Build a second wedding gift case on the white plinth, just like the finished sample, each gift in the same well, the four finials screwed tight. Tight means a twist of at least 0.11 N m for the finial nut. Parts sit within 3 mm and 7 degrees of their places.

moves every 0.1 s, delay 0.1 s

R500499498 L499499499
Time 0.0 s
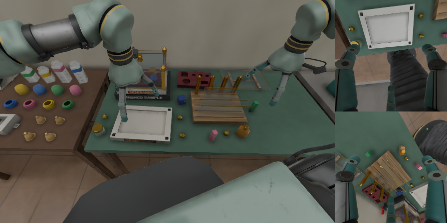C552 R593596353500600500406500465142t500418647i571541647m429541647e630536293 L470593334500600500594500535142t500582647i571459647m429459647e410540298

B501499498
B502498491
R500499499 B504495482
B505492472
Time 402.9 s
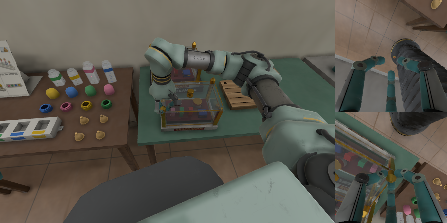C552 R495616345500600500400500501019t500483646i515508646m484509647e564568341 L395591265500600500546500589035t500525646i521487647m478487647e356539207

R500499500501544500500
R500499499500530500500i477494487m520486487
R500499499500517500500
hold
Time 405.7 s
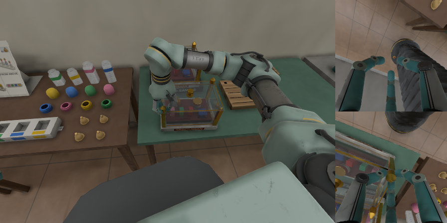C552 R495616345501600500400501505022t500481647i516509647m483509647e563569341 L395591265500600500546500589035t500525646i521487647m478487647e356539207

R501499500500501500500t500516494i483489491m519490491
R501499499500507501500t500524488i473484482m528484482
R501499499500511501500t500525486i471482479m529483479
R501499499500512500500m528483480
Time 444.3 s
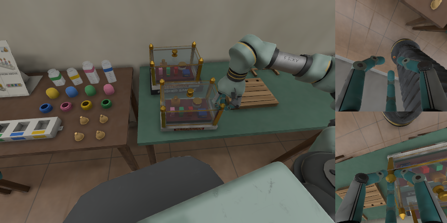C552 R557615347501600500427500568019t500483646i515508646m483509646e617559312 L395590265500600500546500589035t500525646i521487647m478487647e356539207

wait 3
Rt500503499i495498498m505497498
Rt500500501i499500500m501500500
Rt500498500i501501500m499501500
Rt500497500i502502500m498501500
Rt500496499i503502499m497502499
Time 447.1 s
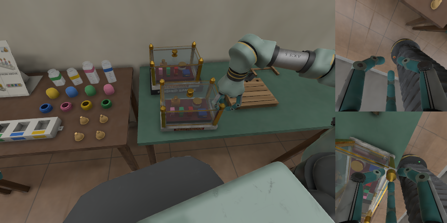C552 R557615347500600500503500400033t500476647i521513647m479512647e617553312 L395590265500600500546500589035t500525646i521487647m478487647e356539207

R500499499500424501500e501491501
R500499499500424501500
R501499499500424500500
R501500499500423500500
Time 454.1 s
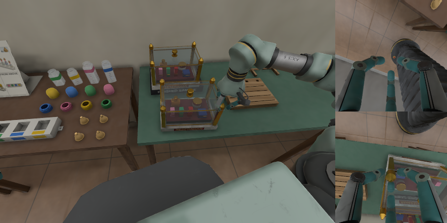C552 R557615347500600500402500521032t500476646i521512647m479512647e617557312 L395590265500600500546500589035t500525646i521487647m478487647e356539207

R500499499500424500500
R500500499500424500500
R500499500500424500500
R500500499500424500500
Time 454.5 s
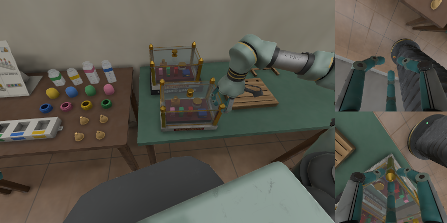C552 R557615347500600500417500445032t500476646i521512647m479512647e618555312 L395590265500600500546500589035t500525646i521487647m478487647e356539207

R500499500500424500500
R500500499500424500500e500492501
R500499499500424500500
R500499499500424500500
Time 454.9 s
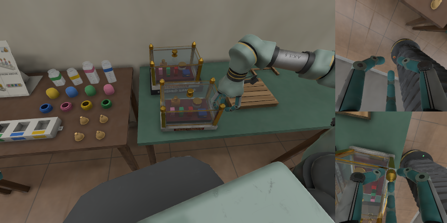C552 R557615348500600500483500401032t500476646i521512647m479512647e617554312 L395590265500600500546500589035t500525646i521487647m478487647e356539207

R500499499500424500500
R500499499500424500500
R500499499500424500500
R500499499500424500500
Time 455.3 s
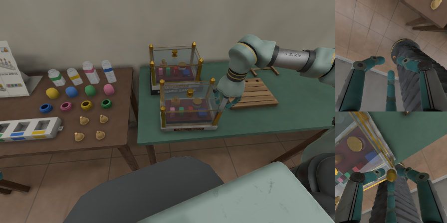C552 R557615347500600500560500420032t500476646i521512647m479512647e617552313 L395591265500600500546500589035t500525646i521487647m478487647e356539207

R500500499500424500500
R500499499500424500500
R500500499500424500500e500492500 Le500500500
R501499499500424500500
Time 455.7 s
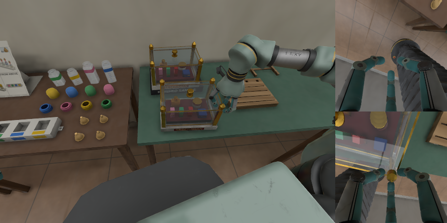C552 R557615347500600500599500489032t500476646i521512647m479512647e617551313 L395591265500600500546500589035t500525646i521487647m478487647e356539207

R501499499500424500500
R501499499500425500500
R500499499500431500500
R500499499500439500500t500503500i497498500m504498500
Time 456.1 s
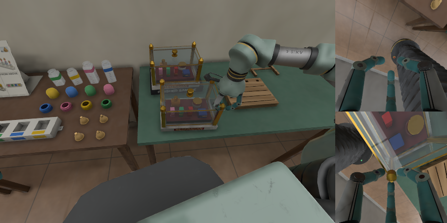C552 R557615347500600500576500565032t500476646i521512647m479512647e617548313 L395590265500600500546500589035t500525646i521487647m478487647e356539207

R500500498499452500500t500510500i491495500m505498500
R501500499500464500500i494497500m505498500
R501500499500478500500t500504500i495497500m505497500
R501500499500490500500i498499499m503499499
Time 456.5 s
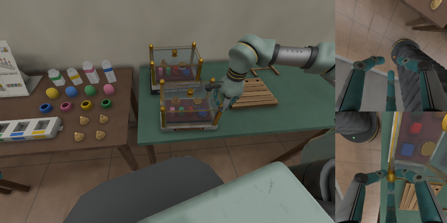C552 R557615347500600500528500596022t500483647i516509647m482510647e617547313 L395590265500600500546500589035t500525646i521487647m478487647e356538207

R500500499500502500500t500506497i491494495m510495495
R500500499500514500500t500513493i483490490m517491490
R500500499500527500500t500516492i479487487m521489488
R500500499500540500500i480488488m520489488
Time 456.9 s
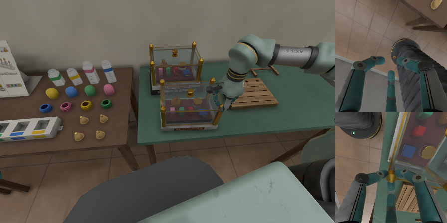C552 R557615347500600500524500597020t500483646i515509646m483509647e617547313 L395590265500600500546500589035t500525646i521487647m478487647e356538207

R500499499500554500500i480489488
R500499499500565500500e500502500
R500499499500572500500
R500499499500575500500
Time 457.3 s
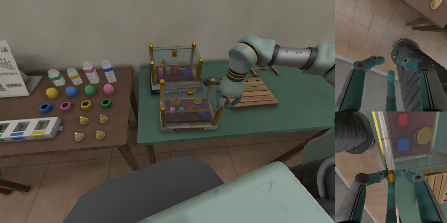C552 R557615347500600500568500573018t500484646i515508646m484510646e617549313 L395590265500600500546500589035t500525646i521487647m478487647e356538207

R500499499500576500500
R500499499500576500500
R500500499500576500500
R500499498500576500500
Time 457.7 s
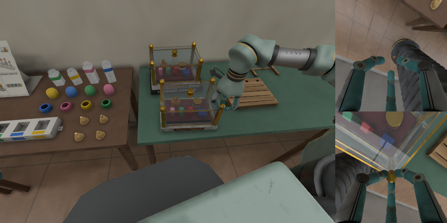C552 R557615348500600500600500502018t500484646i515508646m485510646e617550313 L395590265500600500546500589035t500525646i521487647m478487647e356539207

R500499498500576500500i479491488m518487489
R500499498500576500500e501502500
R500499498500576500500
R500499498500576500500
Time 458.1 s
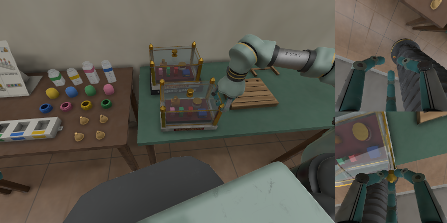C552 R557615348500600500570500428018t500484646i515508646m485510646e617552312 L395590265500600500546500589035t500525646i521487647m478487647e356539207

R499499498500576500500
R499499498500576500500
R499499498500576500500
R499499498500576500500
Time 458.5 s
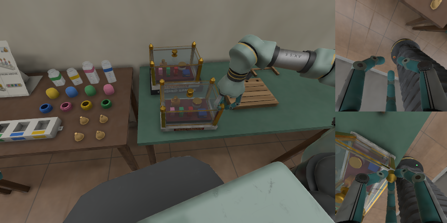C552 R557615348500600500496500400018t500484646i515508646m484509646e618553312 L395590265500600500546500589035t500525646i521487647m478487647e356539207

R499499498500576500500
R499499498500576500500
R499499499500576500500
R499499499500576500500e499504501
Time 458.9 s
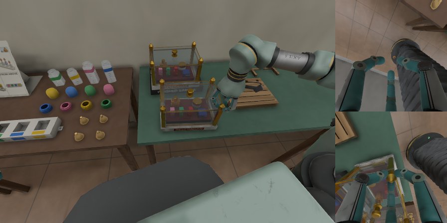C552 R557615347500600500424500435018t500484646i515508646m484509646e618555312 L395590265500600500546500589035t500525646i521487647m478487647e356539207

R499499499500576500500
R499499499501575500500
R499499499501570500500
R499499499501562500500i478492488m518487489
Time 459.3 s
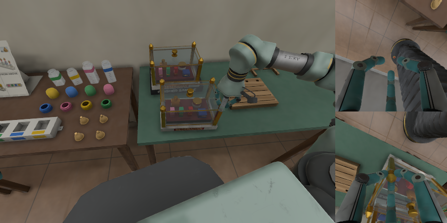C552 R557615347501600500401501510018t500484646i515508646m484509646e617557312 L395590265500600500546500589035t500525646i521487647m478487647e356539207

R499499499500549501500
R499499499500536501500
R499499499500522500500
hold
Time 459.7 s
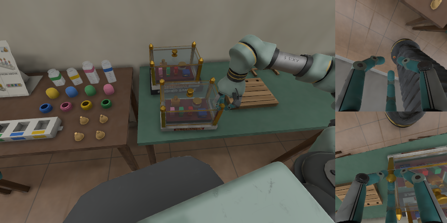C552 R557615347500600500423500563018t500484646i515507646m484510646e617558312 L395590265500600500546500589035t500525646i521487647m478487647e356538207

hold
Ri477494488m516485489
hold
hold
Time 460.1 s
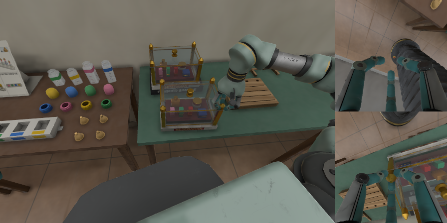C552 R557615347501600500429500571018t500484646i515506646m485510646e617559312 L395590265500600500546500589035t500525646i521487647m478487647e356538207

Rt500508496i488497495m509492495
Rt500501500i500499500m501500500
Rt500499500i501501500m499501500
Rt500498500i502502500m498501500
Rt500497499i503503499m497502499
Rt500495500i505504500m496502500
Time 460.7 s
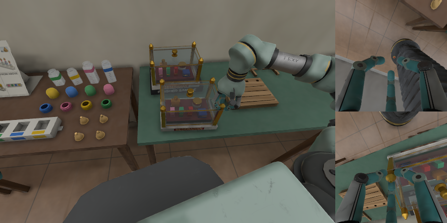C552 R557615347501600500429500571023t500481646i517507646m482511647e617559312 L395590265500600500546500589035t500525646i521487647m478487647e356538207

Rt500494500i504504500
Rt500496500m498500500
R501499499500498500500
R501499499500494500500
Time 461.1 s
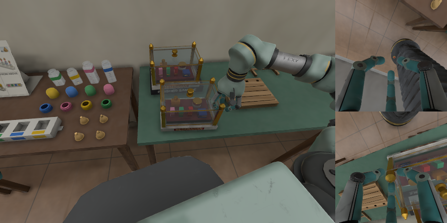C552 R557615347501600500429500571033t500475646i521511646m479513646e617559312 L395590265500600500546500589035t500525646i521487647m478487647e356538207

R501499500500487500500
R501499500500479500500
R500499499500473500500
R500499499500469500500
